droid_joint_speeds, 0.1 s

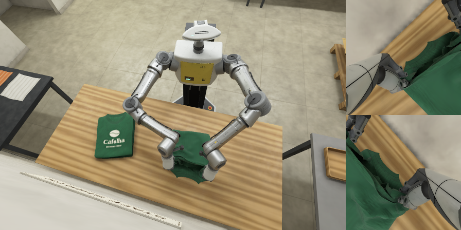R joints 77 39 -66 88 73 -85 58, 706 -99 103, -40 -3 -92, 91 8 -40, 0, tips 17 41 134, 26 54 136, 8 55 138, -11 52 132. L joints 104 39 -113 80 108 -51 39, 734 130 102, -38 10 -92, -89 24 39, 0, tips 18 -47 132, 27 -55 136, 7 -52 136, -11 -51 132. Torso joints 641. Base. Camera 937 9 1220, -44 -12 -89, -14 99 -6

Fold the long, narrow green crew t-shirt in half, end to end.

[-0.05, -0.10, -0.07, -0.21, -0.07, 0.06, -0.08, 1.00, 0.000, 0.000, 0.000, 0.000, 0.000, 0.000, 0.000, 0.000, 0.000, 0.000, 0.000, 0.000, -0.18, -0.18, 0.07, -0.34, 0.01, -0.07, -0.15, 1.00, 0.000, 0.000, 0.000, 0.000, 0.000, 0.000, 0.000, 0.000, 0.000, 0.000, 0.000, 0.000, 0.000, 0.000, 0.000, 0.00]
